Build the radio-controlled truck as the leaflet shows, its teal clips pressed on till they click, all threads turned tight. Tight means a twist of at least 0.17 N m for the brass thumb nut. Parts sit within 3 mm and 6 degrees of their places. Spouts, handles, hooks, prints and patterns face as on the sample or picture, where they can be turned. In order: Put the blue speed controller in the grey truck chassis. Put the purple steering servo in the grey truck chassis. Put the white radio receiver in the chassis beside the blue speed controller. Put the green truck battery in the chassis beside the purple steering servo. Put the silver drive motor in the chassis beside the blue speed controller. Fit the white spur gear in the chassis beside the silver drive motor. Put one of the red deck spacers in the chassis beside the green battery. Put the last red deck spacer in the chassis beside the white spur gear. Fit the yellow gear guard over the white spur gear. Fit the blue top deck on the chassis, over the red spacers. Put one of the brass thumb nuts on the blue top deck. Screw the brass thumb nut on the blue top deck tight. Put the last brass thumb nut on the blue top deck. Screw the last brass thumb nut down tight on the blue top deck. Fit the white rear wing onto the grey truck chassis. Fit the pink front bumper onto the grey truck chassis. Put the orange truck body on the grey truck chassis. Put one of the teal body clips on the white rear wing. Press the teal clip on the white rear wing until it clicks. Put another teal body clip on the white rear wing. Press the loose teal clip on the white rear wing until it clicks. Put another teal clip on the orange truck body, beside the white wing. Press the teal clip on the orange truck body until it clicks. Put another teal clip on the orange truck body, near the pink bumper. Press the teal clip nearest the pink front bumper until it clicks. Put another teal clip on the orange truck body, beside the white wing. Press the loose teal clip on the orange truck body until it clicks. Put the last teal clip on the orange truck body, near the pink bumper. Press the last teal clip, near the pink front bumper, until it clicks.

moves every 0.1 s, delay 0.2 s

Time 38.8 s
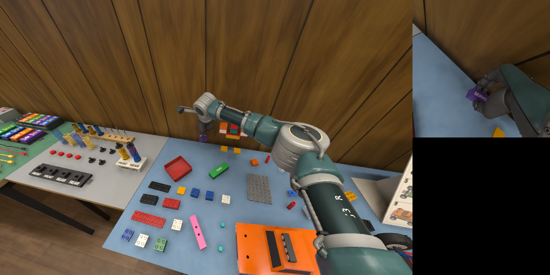C542 R497613383499598480503520598015t515532624i524562626m507562626r490542556l478542551e554558308

R499445499e495471498
R499445499
R501445499
R505448495501500499500
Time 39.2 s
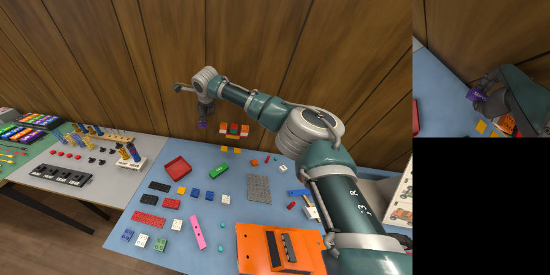C542 R497590383499598480503520598015t515532624i524562626m507562626r490542556l478542551e554547308

R513454489
R526472479502500500500e535486490
R537492472503499500500e554497485
R543508468503499500500e560507482
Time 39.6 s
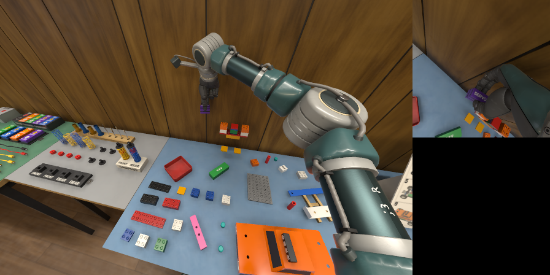C542 R500570380500598481503519598015t515532624i524562626m507562626r490542556l478542551e555537306

R542516467503500500500e557512479
R540519467503500500500e553512476
R540519468503499500500
R540518468503499500500
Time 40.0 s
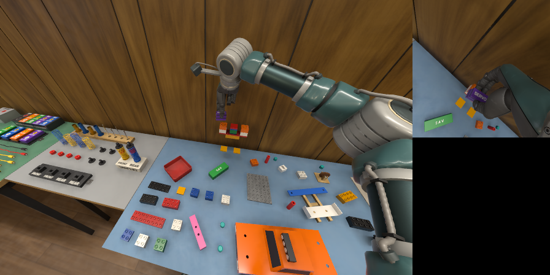C542 R517573368500599486503514599015t515532624i524562626m507562626r490542556l478542551e577537299

R540518469503499500500
R539518469
R539518468502500499500
R539517468503499500500e537512456
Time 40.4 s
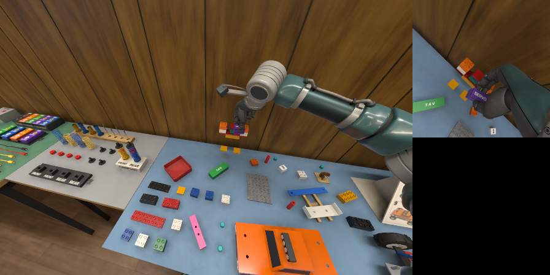C542 R535581356500600491501509600015t515532624i524562626m507562626r490542556l478542551e598543286

R540518468503499500500e534510452
R540518469503499500500
R538519469503500500500
R536523472503500500500
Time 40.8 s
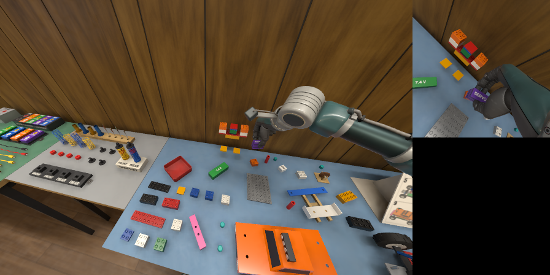C542 R552589343500600496501504600015t515532624i524562626m507562626r490542556l478542551e613548269

R532530474502500500500
R523535481501499499500
R513536488501499499500
R505530495
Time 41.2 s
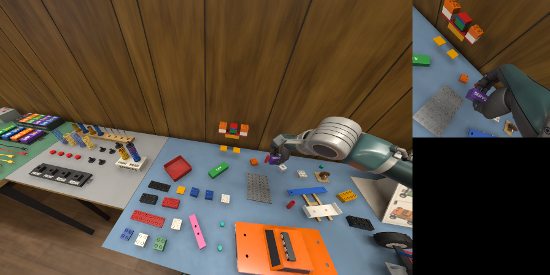C542 R567600332500600500500500600015t515532624i524562626m507562626r490542556l478542551e622554248

R501521498
R500510499
hold
hold
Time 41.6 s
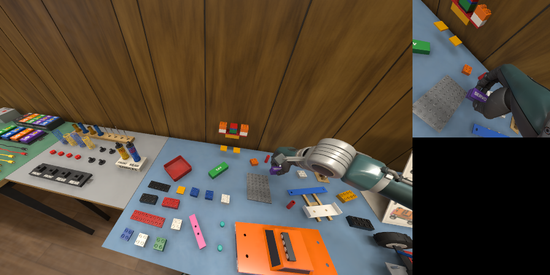C542 R569611330500600500499500600015t515532624i524562626m507562626r490542556l478542551e624558242

hold
hold
hold
R498499500
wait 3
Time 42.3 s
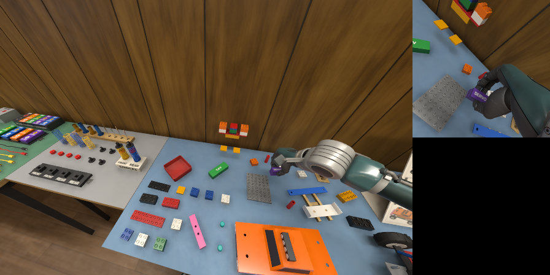C542 R570611331500600500500500600015t515532624i524562626m507562626r490542556l478542551e624559242

B499497497
B497489487
B493478474
B490467461
B487460453
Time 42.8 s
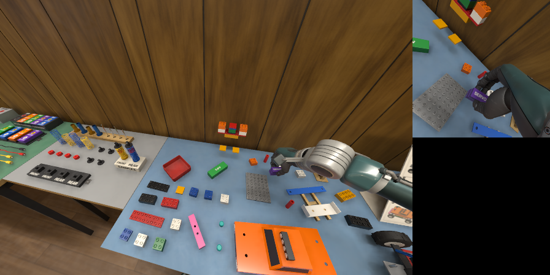C542 R570611330501600500499500600015t515532624i524562626m507562626r490542556l478542551e625559242

B486457449
Rt501516495m499490495r500501500 B486458450
B487463455
B490471465
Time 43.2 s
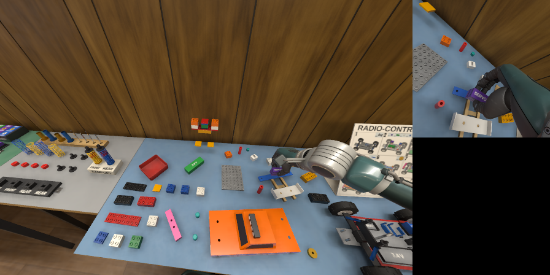C542 R570611330500600500500500600015t515532624i524562626m507562626r490542556l478542551e624559242

B494482478
hold
hold
hold
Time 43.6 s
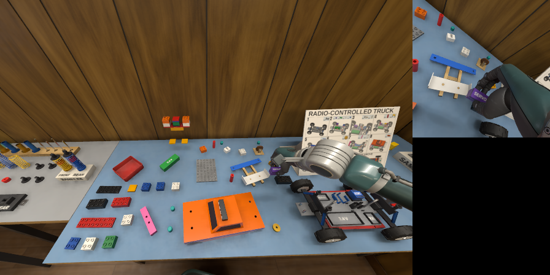C542 R569611331500600500499500600015t515531624i524562626m506562625r490543556l478542551e622559244

hold
hold
hold
hold
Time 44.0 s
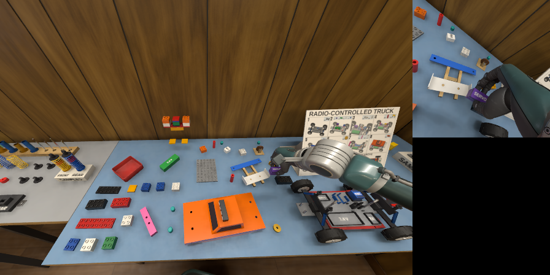C542 R569611331501600500499500600015t515531624i524562626m506562625r490543556l478542551e624559242

hold
R500499500
R507497501
R517494502
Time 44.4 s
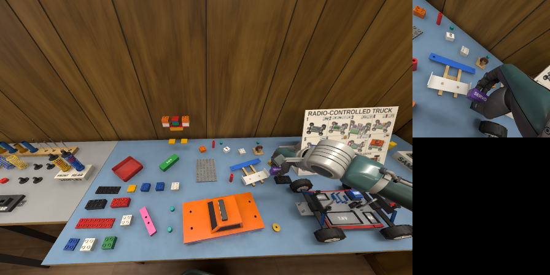C542 R569611331500600500500500600015t515531624i524562626m506562625r490543556l478542551e624559243

R530491503
R540488501499499500500
R546485494498499500500
R548483486497499500500
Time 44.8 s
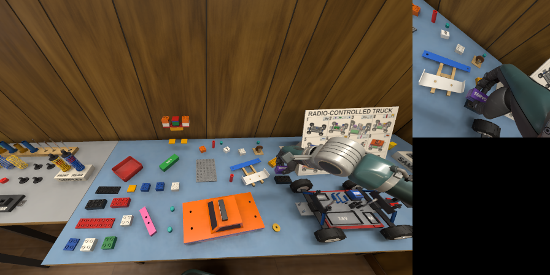C542 R577609332500600500500500600015t515531624i524562626m506562625r490543556l478542551e625558239

R545483476496500500500
R541486469495500500500
R536500465494499500500
R531516467495499500500t500516495m500491496
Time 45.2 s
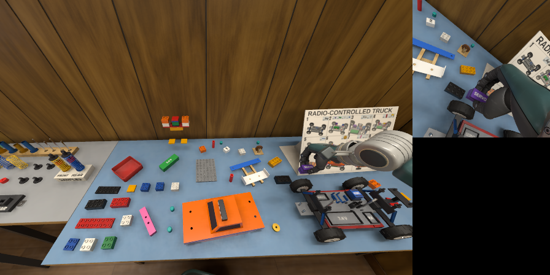C542 R596603326500600496498504600015t515531624i524562626m506562625r490543556l478542551e626556226

R521532477496500500500
R510538487
R503533495499499499500
R500523498
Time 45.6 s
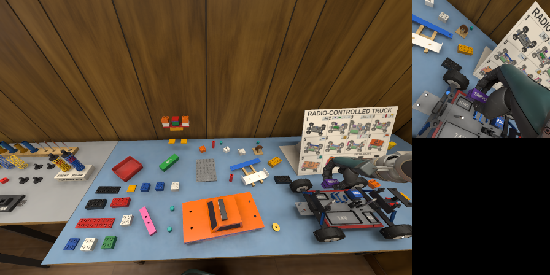C542 R610608314500599489498511599015t514531624i524561626m506562625r490543556l478542551e625556214

R499512499
hold
hold
hold
